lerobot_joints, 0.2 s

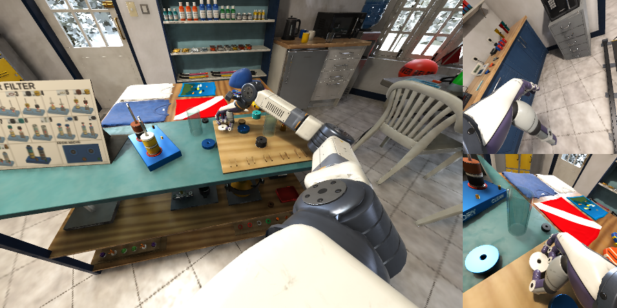R joints 40 67 -26 86 82 -67 13, 586 -444 25, -3 32 -95, 100 -2 -3, 25, tips 16 19 107, 17 74 107, 6 45 64, -10 42 57, -22 41 52. L joints 83 135 -59 105 67 -98 61, 100 731 205, 0 0 -100, 12 -99 0, 96, tips 15 12 123, 21 -106 124, 4 -106 125, -13 -107 122, -28 -104 102. Torso joints 531. Base. Head -43 44. Camera 110 -56 446, 53 -49 -69, -68 -73 0
{"right_j1.pos": 40.1, "right_j2.pos": 67.2, "right_j3.pos": -26.3, "right_j4.pos": 86.2, "right_j5.pos": 82.2, "right_j6.pos": -66.6, "right_j7.pos": 13.3, "right_grip.pos": 26, "right_thumb_x.pos": 16.5, "right_thumb_y.pos": 19.1, "right_thumb_z.pos": 106.8, "right_index_x.pos": 16.5, "right_index_y.pos": 73.7, "right_index_z.pos": 107.3, "right_middle_x.pos": 6.0, "right_middle_y.pos": 44.6, "right_middle_z.pos": 64.2, "right_ring_x.pos": -10.4, "right_ring_y.pos": 42.1, "right_ring_z.pos": 57.2, "right_little_x.pos": -21.8, "right_little_y.pos": 41.2, "right_little_z.pos": 51.9, "left_j1.pos": 83.4, "left_j2.pos": 134.5, "left_j3.pos": -59.3, "left_j4.pos": 104.6, "left_j5.pos": 66.7, "left_j6.pos": -98.3, "left_j7.pos": 60.7, "left_grip.pos": 100, "left_thumb_x.pos": 15.0, "left_thumb_y.pos": 12.0, "left_thumb_z.pos": 123.1, "left_index_x.pos": 21.1, "left_index_y.pos": -105.7, "left_index_z.pos": 124.2, "left_middle_x.pos": 4.0, "left_middle_y.pos": -106.2, "left_middle_z.pos": 125.3, "left_ring_x.pos": -12.5, "left_ring_y.pos": -106.9, "left_ring_z.pos": 121.5, "left_little_x.pos": -28.1, "left_little_y.pos": -104.4, "left_little_z.pos": 102.2, "t1.pos": 530.9, "forward.pos": 0.0, "left.pos": 0.0, "turn_left.pos": 0.0, "pan.pos": -43.0, "tilt.pos": 44.0}

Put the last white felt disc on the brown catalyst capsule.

{"right_j1.pos": 40.7, "right_j2.pos": 67.2, "right_j3.pos": -26.2, "right_j4.pos": 86.2, "right_j5.pos": 82.2, "right_j6.pos": -67.3, "right_j7.pos": 13.5, "right_grip.pos": 10, "right_thumb_x.pos": 16.5, "right_thumb_y.pos": 21.9, "right_thumb_z.pos": 106.3, "right_index_x.pos": 17.5, "right_index_y.pos": 70.3, "right_index_z.pos": 106.7, "right_middle_x.pos": 6.0, "right_middle_y.pos": 44.7, "right_middle_z.pos": 64.3, "right_ring_x.pos": -10.6, "right_ring_y.pos": 42.2, "right_ring_z.pos": 56.9, "right_little_x.pos": -21.5, "right_little_y.pos": 41.3, "right_little_z.pos": 51.9, "left_j1.pos": 83.4, "left_j2.pos": 134.5, "left_j3.pos": -59.3, "left_j4.pos": 104.6, "left_j5.pos": 66.7, "left_j6.pos": -98.3, "left_j7.pos": 60.8, "left_grip.pos": 100, "left_thumb_x.pos": 15.0, "left_thumb_y.pos": 12.0, "left_thumb_z.pos": 123.1, "left_index_x.pos": 21.1, "left_index_y.pos": -105.6, "left_index_z.pos": 124.2, "left_middle_x.pos": 4.0, "left_middle_y.pos": -106.2, "left_middle_z.pos": 125.3, "left_ring_x.pos": -12.6, "left_ring_y.pos": -106.9, "left_ring_z.pos": 121.5, "left_little_x.pos": -28.2, "left_little_y.pos": -104.4, "left_little_z.pos": 102.2, "t1.pos": 530.9, "forward.pos": 0.0, "left.pos": 0.0, "turn_left.pos": 0.0, "pan.pos": -42.9, "tilt.pos": 44.0}
